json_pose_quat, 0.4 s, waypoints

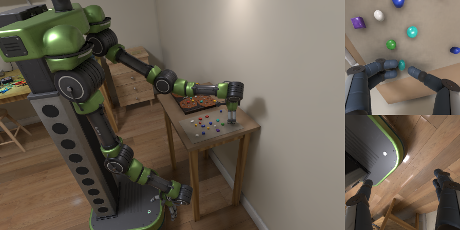R 257 -248 456, -29 8 -95, 73 -63 -28, 126, tips 0 -75 146, 12 74 147, -12 74 147. L 697 -1 796, 0 0 -100, 24 97 0, 18, tips 0 19 129, 12 -17 131, -12 -17 131. Base. Camera 329 -868 1505, 5 81 -58, 99 -12 -9
{"right": {"position": [0.257, -0.248, 0.456], "rotation": [0.101, -0.894, -0.420, 0.116], "gripper": 0.126, "thumb": [0.000, -0.075, 0.146], "index": [0.012, 0.074, 0.147], "middle": [-0.012, 0.074, 0.147]}, "left": {"position": [0.697, -0.001, 0.796], "rotation": [0.000, -0.120, -0.993, 0.000], "gripper": 0.018, "thumb": [0.000, 0.019, 0.129], "index": [0.012, -0.017, 0.131], "middle": [-0.012, -0.017, 0.131]}, "base": [0.000, 0.000, 0.000]}

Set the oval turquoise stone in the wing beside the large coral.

{"left": {"position": [0.696, -0.001, 0.780], "rotation": [-0.001, -0.111, -0.994, 0.000], "thumb": [0.000, 0.018, 0.129]}}
